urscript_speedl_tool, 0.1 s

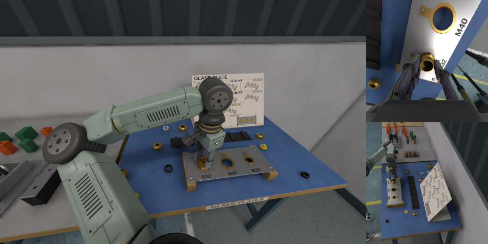R 76 363 276, 0 100 0, 45 0 -89, 30. Base. Camera 1323, 0 58 81, 100 0 0

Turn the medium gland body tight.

speedl(in_tool([0.000, 0.000, 0.000, 0.00, 0.00, -0.61]), a=5)
rq_move(159)
set_base([0.000, 0.000, 0.00])
